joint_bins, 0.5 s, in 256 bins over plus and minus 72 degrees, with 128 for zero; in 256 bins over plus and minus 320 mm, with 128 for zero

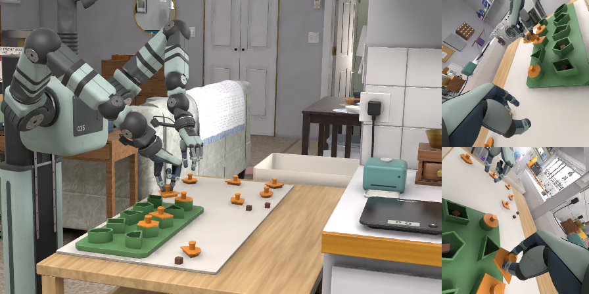R joints 140 27 14 106 -6 -18 -64, 522 -161 876, 1 2 -100, 56 83 2, 3, tips 13 26 104, 14 48 106, 5 37 54, -8 35 49. L joints 146 25 32 133 22 13 -27, 440 92 879, 0 -1 -100, -87 49 0, 18, tips 12 -18 104, 13 -60 105, 5 -37 62, -9 -33 55. Torso joints 626. Base. Camera 1435 -1622 1305, -45 87 -18, 89 46 2

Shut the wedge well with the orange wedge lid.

134 141 107 142 118 115 85 0 128 128 128 128 128 128 128 128 128 128 128 128 128 128 128 128 128 128 127 55 128 128 128 128 128 128 128 128 128 128 128 128 128 128 128 128
